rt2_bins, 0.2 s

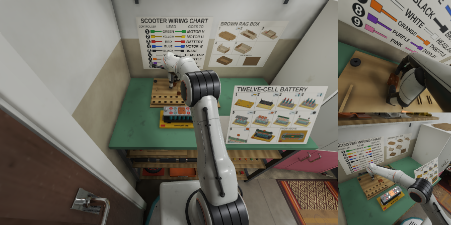R 855 73 10, 1 -1 -100, 91 -41 1, 25, tips 24 34 156, 24 97 157, 9 62 96, -14 58 86, -30 58 77. Base. Camera 21 153 635, 66 -4 -75, -5 -100 0

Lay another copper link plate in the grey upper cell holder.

0 125 129 135 128 128 128 237 128 128 128 128 128 128 128 128 126 128 129 126 128 129 126 128 128 128
